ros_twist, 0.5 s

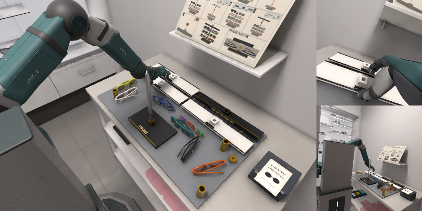R 233 -672 92, 35 -21 -91, -20 -97 15, 63, tips 15 8 125, 21 86 126, 4 86 125. Base. Camera -396 -165 712, 55 -43 -71, -65 -76 -3

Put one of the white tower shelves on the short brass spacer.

twist: {linear: {x: 0.015, y: -0.030, z: 0.000}, angular: {x: 0.00, y: -0.10, z: -0.08}}
gripper: {position: 0.063}
thumb: {thumb_x: 0.000, thumb_y: 0.000, thumb_z: 0.000}
index: {index_x: 0.000, index_y: 0.000, index_z: 0.000}
middle: {middle_x: 0.000, middle_y: 0.000, middle_z: 0.000}
cmd_vel: {linear: {x: 0.000, y: 0.000}, angular: {z: 0.000}}
